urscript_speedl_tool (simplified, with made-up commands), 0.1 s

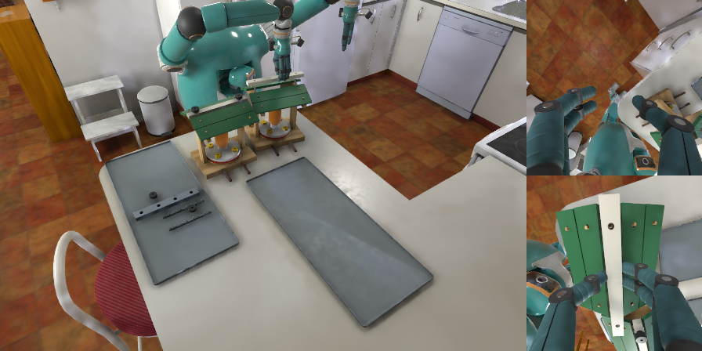R 62 596 1170, -1 100 -1, 33 -1 -94, 17, tips 0 -17 145, 12 17 147, -12 17 146. L 335 556 1366, 1 100 0, -29 0 -96, 50, tips 0 34 146, 12 -33 146, -12 -33 146. Base. Camera 874, 0 69 72, 100 0 0

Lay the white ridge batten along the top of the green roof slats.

right: speedl(in_tool([-0.001, -0.004, 0.017, 0.00, 0.00, 0.00]), a=5)
right: rq_move(251)
right: set_thumb([0.000, 0.000, 0.000])
right: set_index([0.000, 0.000, 0.000])
right: set_middle([0.000, 0.000, 0.000])
left: speedl(in_tool([0.000, 0.000, 0.000, 0.00, 0.00, 0.00]), a=5)
left: rq_move(153)
left: set_thumb([0.000, 0.000, 0.000])
left: set_index([0.000, 0.000, 0.000])
left: set_middle([0.000, 0.000, 0.000])
set_base([0.000, 0.000, 0.00])
